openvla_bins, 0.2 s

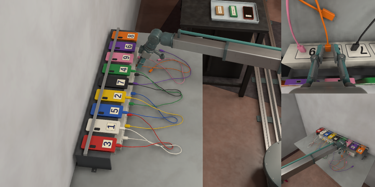R -5 -175 2002, -37 58 72, -12 74 -66, 25. Base. Camera 1434, 0 -66 -75

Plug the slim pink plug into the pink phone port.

133 124 123 128 127 127 67 128 128 128
